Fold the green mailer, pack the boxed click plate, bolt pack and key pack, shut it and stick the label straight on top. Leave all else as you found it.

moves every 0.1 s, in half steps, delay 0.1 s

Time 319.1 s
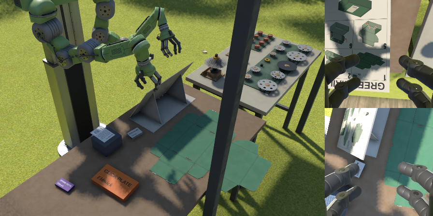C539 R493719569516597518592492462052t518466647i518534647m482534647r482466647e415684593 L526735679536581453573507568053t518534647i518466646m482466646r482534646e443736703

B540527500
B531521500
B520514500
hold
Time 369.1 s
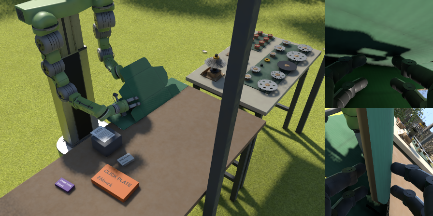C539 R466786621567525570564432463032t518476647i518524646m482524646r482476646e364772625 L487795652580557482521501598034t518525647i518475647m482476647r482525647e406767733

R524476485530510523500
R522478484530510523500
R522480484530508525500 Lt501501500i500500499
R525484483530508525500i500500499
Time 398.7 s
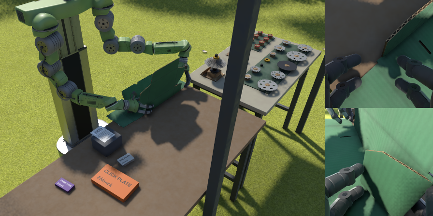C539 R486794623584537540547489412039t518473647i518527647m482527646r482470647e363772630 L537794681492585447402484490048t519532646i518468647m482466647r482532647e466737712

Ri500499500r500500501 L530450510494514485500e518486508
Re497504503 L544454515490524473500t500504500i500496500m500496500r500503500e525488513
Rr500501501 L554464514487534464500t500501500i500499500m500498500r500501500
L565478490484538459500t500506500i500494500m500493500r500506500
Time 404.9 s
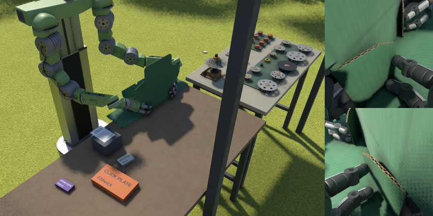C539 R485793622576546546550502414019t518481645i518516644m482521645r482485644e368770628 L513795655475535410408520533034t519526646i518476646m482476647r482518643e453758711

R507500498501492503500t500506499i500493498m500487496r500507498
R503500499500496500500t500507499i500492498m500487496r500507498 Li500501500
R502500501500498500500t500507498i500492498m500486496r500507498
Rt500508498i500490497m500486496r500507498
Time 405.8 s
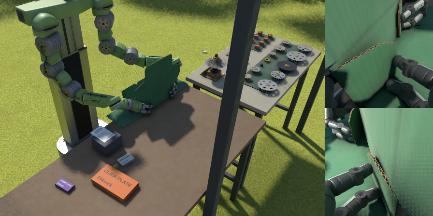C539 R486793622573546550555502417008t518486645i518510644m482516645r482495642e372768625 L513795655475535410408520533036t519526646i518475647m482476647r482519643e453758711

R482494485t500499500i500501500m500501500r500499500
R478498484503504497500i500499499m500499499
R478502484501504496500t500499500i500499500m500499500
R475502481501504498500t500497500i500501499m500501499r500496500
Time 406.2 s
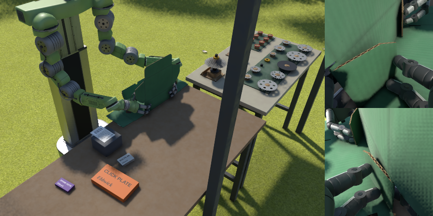C539 R482792619576543549553503415013t518484645i518513644m482519646r482494642e369769626 L513795655475535410408520533036t519527646i518475647m482476647r482519643e453758711

R464498469498504506500t500489501i500511501m500508500r500484503
R453496457496504511500t500493500i500507500m500503499r500489503
R451496452493504515500t500489501i500513501m500507500r500485504
R453494450493504515500t500496500i500507501m500504500
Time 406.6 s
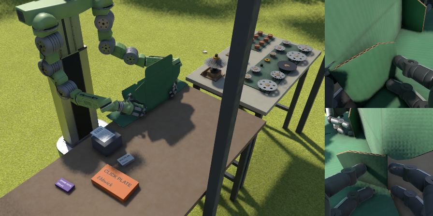C539 R474791613575547546551503414030t518475646i518521645m482525646r482483644e365769627 L513795655475535410408520533036t519527646i518475647m482476647r482519643e453758711

R455494453491504514500t500492501i500510502m500509501r500487502
R460494461487506514500t500497501i500504501m500505501r500492501
R472490478476508515500t500492500i500508500m500509500r500489500
R482486490467510516500t500497500i500504500m500503500r500495500
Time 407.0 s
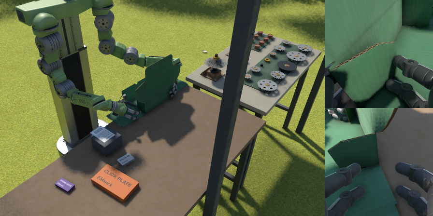C539 R465790604572558539547501412047t518468647i518531647m482532647r482470647e362768627 L513795655475535410408520533036t519527646i518475647m482476647r482519643e453758711

R487484496463510517500t500493500i500508500m500507500r500491500
R487486496463510517500t500498500i500504500m500503500r500496500
R486486497463512515500t500493500i500508500m500508500r500492500
R486486497463512515500t500497500i500503500m500503500r500497500
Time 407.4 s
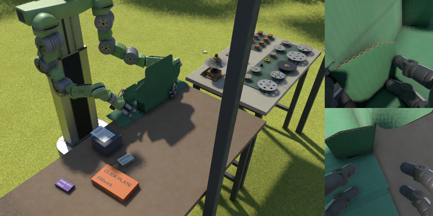C539 R461787602566573516541482411060t518462647i518538647m482538647r482463647e359766631 L513795655475535410408520533036t519527646i518475647m482476647r482519643e453758711

R485486499463510515500t500493500i500507500m500507500r500492500
R476488509466508512500t500497500i500503500m500502500r500497500
R452494530470506507500t500493500i500508500m500507500r500492500
R428498550476504502500t500497500i500504500m500503500r500497500
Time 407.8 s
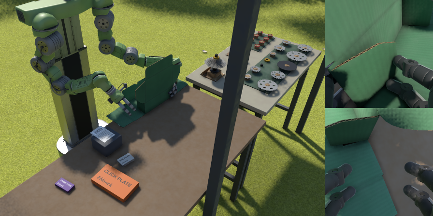C539 R457784603560579492537463415072t518456647i518543647m482544647r482456647e355766634 L513795655475535410408520533036t519527646i518475647m482476647r482519643e453758711

R419498557477504499500t500493500i500507500m500507500r500493500
R417498558478502497500t500497500i500503500m500503500r500497500
R419500557479502499500t500494500i500507500m500507500r500493500e389488486
R419500557479502499500t500498500i500503500m500503500r500497500
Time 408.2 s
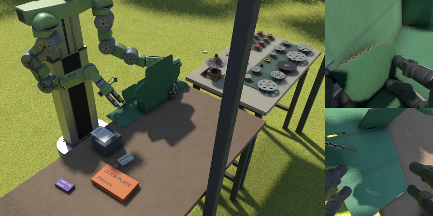C539 R439783615561576478535449421084t518450647i518550647m482550647r482450647e334765639 L513795655475535410408520533037t519527646i518474647m482475647r482518643e453758711

R421502558479502499500t500494500i500507500m500507500r500493500 Li500502499
R430514550477502501500t500498500i500502500m500502500r500498500
R457548532470506501500t500493500i500506500m500506500r500493500
R484580516466510499500t500498500i500502500m500502500r500498500
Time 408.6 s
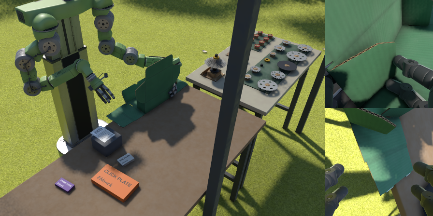C539 R424784626561571464533437430094t518445647i518555647m482555647r482445647e316760625 L513795655475535410408520533037t519527646i518474647m482475647r482518643e453758711

R494594511465510499500t500493500i500507500m500507500r500493500
R494594511464510500500t500498500i500502500m500502500r500498500
R494592511464510500500t500493500i500507500m500507500r500493500
R495594509466510501500t500498499i500502499m500502499r500497499
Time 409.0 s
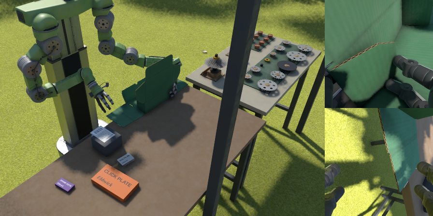C539 R422805628558556441527418449107t518438647i518561647m482561647r482439647e328765614 L513795655475535410408520533037t519527646i518474647m482475647r482518643e453758711

R493594508466510501500t500494499i500507499m500507499r500493499
R493584508470510501500t500496500
R498550506483506501500r500496500
Ri500502500m500502500
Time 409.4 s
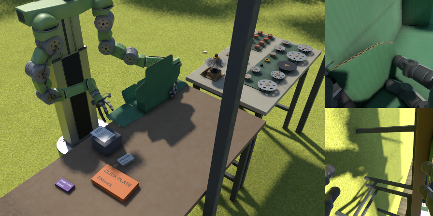C539 R420820629554542427524409465118t518433646i518567646m482567646r482433646e337771618 L513795655475535410408520533037t519527646i518474647m482475647r482518643e453758711

hold
hold
hold
hold
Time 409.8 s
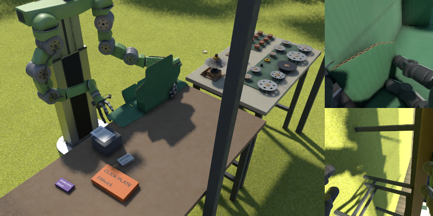C539 R420820630554542427524409465120t518432647i518568646m482568646r482432647e339772620 L513795655475535410408520533037t519527646i518474647m482475647r482518643e453758711

R501502496
R499502496
hold
hold
L496520492503500505500
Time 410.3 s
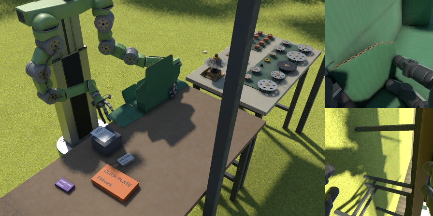C539 R420820629554542427524409465120t518432647i518568646m482568646r482432647e338771619 L513795655475535410408520533037t519527646i518474647m482475647r482518643e453758711

L496520492508500509500
L496520492508500509500
hold
hold
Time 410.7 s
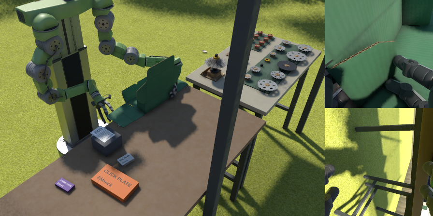C539 R420820629554542427525409465120t518432647i518568646m482568646r482432647e338771619 L513795655474537411407515533037t519527646i518474647m482475647r482518643e454757711

hold
R517512482497496501500t500499500i500501500m500501500r500499500 L494520494502502501500
R531522466497490501500 L494520494503502503500
R534520455500478500500 L496520494504500506500
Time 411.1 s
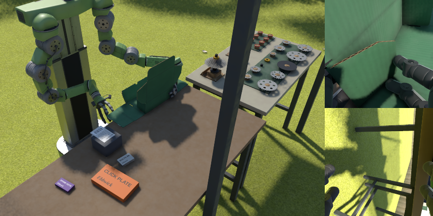C539 R422822627555542427526409467121t518431647i518569646m482569646r482431647e337772620 L513795655473538411407513534037t519527646i518474647m482475647r482518643e455757710

R527506456500468500500 L496520494504500506500
R519482468500472500500
R510460482500482500500
R505446491503492503500
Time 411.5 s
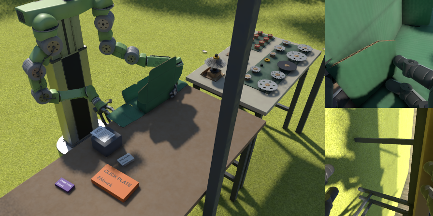C539 R427822620565542437531409471122t518431647i518569646m482569646r482431646e328769618 L513795655472539412406510534037t519527646i518474647m482475647r482518643e455756710

R500438494504496506500
R498436493504500506500i500501500 L493518496
R497436495504500506500
R506436502508500507500
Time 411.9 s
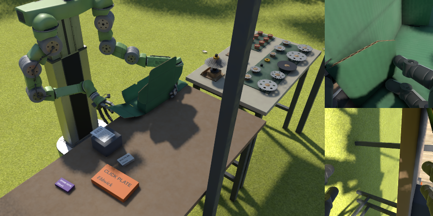C539 R427809619566546441535411470120t518431647i518567647m482569646r482431646e321764616 L513795655472539412406510534037t519527646i518474647m482475647r482518643e455757710

R511436510508500507500i500503499e505500510
R514438513509502510500e516506516
R518440517509502510500i500504499e525508519
R525444521509508510500
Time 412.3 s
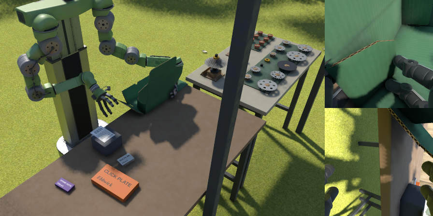C539 R429796621563554444540416464121t518431647i518568647m482569646r482431646e323764619 L513795655472539412406510534037t519527646i518474647m482475647r482518643e455757710

R532448525511516512500i500503499
R537452529513520513500
R538454532511522510500i500502499
R534462531513526506500
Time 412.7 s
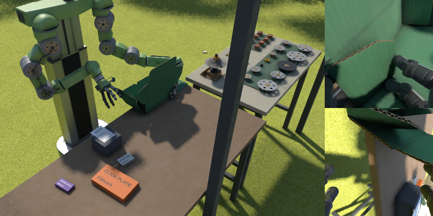C539 R434785627552563443542422453123t518431647i518570647m482569646r482431646e339767628 L513795655472539412406510534037t519527646i518474647m482475647r482518643e455757710

R529472527512528502500i500501499
R521484524513532498500
R518490523513534494500i500500499
R518492523511534491500
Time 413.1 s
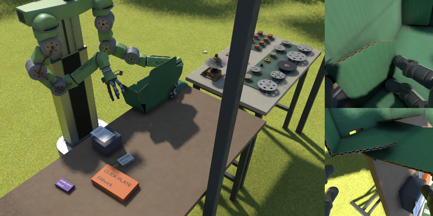C539 R439780632541568439533427441123t518431647i518570646m482569646r482431646e351766634 L513795655472539412406510534037t519527646i518474647m482475647r482518643e455757710

R518492521511532491500t500501500i500498500m500499500r500501500
R523490512513520492500t500504501i500492503m500492502r500507502
R529490501513506492500t500511502i500483504m500483503r500517503
R537490491514488490500t500522503i500466504m500467503r500533503
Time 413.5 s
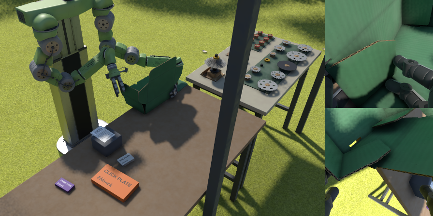C539 R442778636533571437515431430120t518432647i518568646m482568647r482432647e360763640 L513795655472539412406510534037t519527646i518474647m482475647r482518643e455757710

R543488485512474489500t500534501i500451498m500451498r500549498
R542490489506468489500t501532499i500458495m500456495r500544495
R534494499499466489500t500513499i500486498m500484498r500516498
R528496510495464490500t500492500i500513502m500515502r500485502
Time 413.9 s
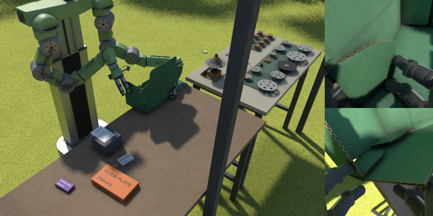C539 R451776635547572449522435428044t518463649i518523648m482517647r482483647e358766638 L513795654473539412406510534038t519527646i518473647m482475647r482517643e455757710

R528496518493462489500t500483500i500522502m500529503r500471503
R530502518497462495500t500487500m500523502r500474503 Lt500501501i500499500m500498500r500514505
R532510517504464501500t500493500 Lm500500499r500519506
R529514514508470503500t500499500i500504500m500505500 Lt500501500r500523506
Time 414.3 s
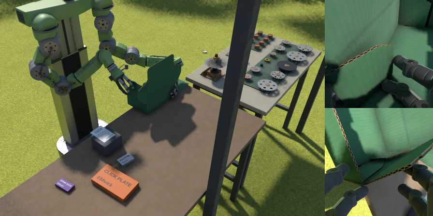C539 R455775637560568459535431437076t518449649i518541650m482540650r482476647e354767636 L513795654473539412406511534040t519527646i518471647m482471648r482513642e455757710

Rt500502499r500487501 Li500502500r500525507
R512506508r500487501 Li500504500m500503499r500527507
Rr500486501 Li500505500m500503499r500529506
Rt500504500r500486500 L489518496i500506500r500531506
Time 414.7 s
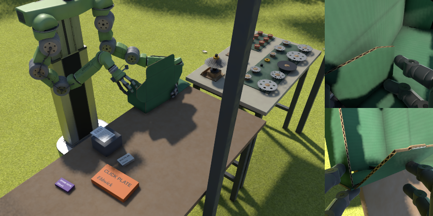C539 R458776638563571469545433441083t518446648i518545650m482544650r482462649e354767636 L514795655473539412406510534044t519528646i518469647m482471647r482516643e456757710

R500500500500500500500r500485500 L500500500500500500500i500506500m500503499r500533505
Rt500504501i500500501r500484500 Li500506500m500503499r500535505
R502502501t500503502r500486500 L498504499i500505500r500531503
L494508500m500501500
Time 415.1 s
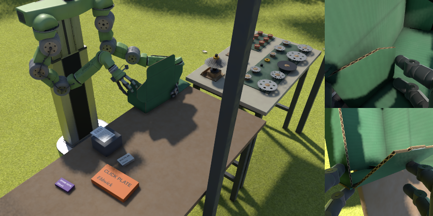C539 R458775638563571469546433441084t518446648i518546650m482544650r482454650e354767636 L515794655472539412406510534040t519529647i518473647m482472646r482533647e456756710

Rt499503502i500499500r500492500 Lm500499501r500517501
R503506503502500501500r500494499 L492512499t500498500r500513500
R511512506507494504500r500495499 L484522499i500501499r500511500
R518518510513486511500r500496499 L475534498503502497500r500508500
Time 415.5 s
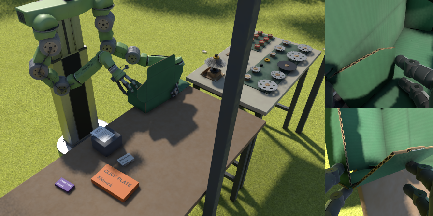C539 R458775638563572470547434441085t518445650i518546650m482544650r482452650e354767636 L515794655473538412406510533038t519528647i518474647m482472647r482538648e456756710

R525522513516482514500i500498500r500496500 L476534496i500501500r500508501
R533524515518482515500r500495500 L480534495i500503500r500508502
R537526515521486520500i500496500r500496501 Li500507500r500508502
R539530515521490524500t500502500i500495500r500499501 Li500509500m500504499r500507502
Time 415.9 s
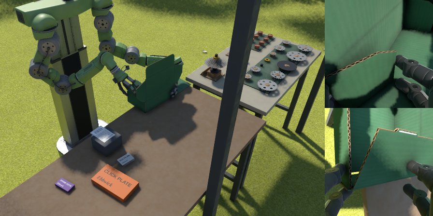C539 R459778639558580482560444443086t518446650i518547650m482544650r482451649e358765637 L513794655472539412406509534045t519527647i518467646m482469647r482533646e456756710

R535532510518492527500r500502501 Li500511500r500506502
R527534507516492527500r500505501 Li500513500m500506499
R516538503513486525500r500508501 Li500514500r500504503
R509542499513480523500t500506501m500493502r500511501 Li500516500m500507499
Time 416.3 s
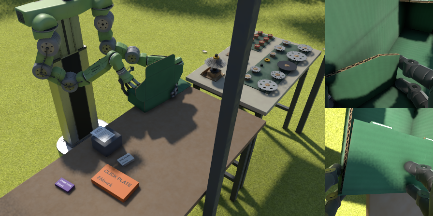C539 R463781640542590494575461446086t518442649i518544650m482550648r482446649e370760637 L513794655472539412406509534046t519527647i518465646m482469647r482533647e456756710

R504540495511484518500t500506501i500501500m500488503r500512501 Li500517500r500503503
R502536494i500502500m500482503r500512501 Li500517499m500508499r500502502
Rm500478503r500511501 Lt500499500i500517499r500500502
Rm500476502r500510500 Li500516498r500499501
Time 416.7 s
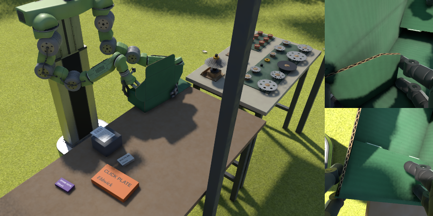C539 R464784640534594501584471454084t518444649i518544650m482557648r482452650e374759636 L514794655471539413406508535043t519529647i518470647m482471647r482534648e457756710

Rt500506501m500475502r500511500 Li500516498m500507498r500497501
Rt499506501m500474501r500511500 Lt500498499m500507498r500496501
Rm500475500r500511500 Lr500495500
Rt499506501m500476499r500512500 Lt500497499i500515499m500508498r500494500
